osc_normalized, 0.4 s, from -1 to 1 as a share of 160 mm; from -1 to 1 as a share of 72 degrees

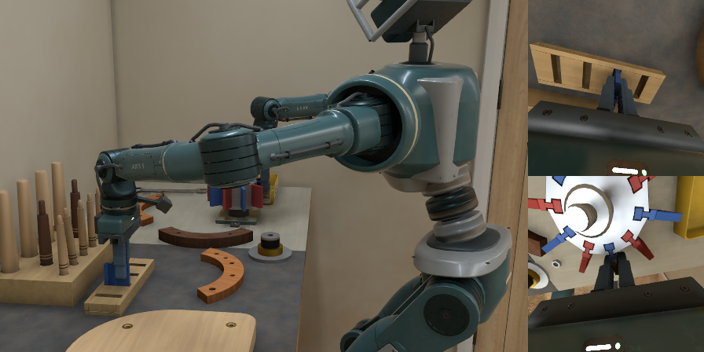R 447 -94 832, 0 0 -100, 41 -91 0, 9. L 444 460 794, 1 0 -100, -41 91 0, 8. Base. Camera -347 1281 1271, 49 -84 -25, -86 -50 1

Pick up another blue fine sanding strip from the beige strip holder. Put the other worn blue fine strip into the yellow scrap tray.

[0.000, 0.001, 0.017, 0.000, 0.000, 0.000, 1.00, 0.000, 0.000, 0.000, 0.000, 0.000, 0.000, 1.00, 0.000, 0.000, 0.000]
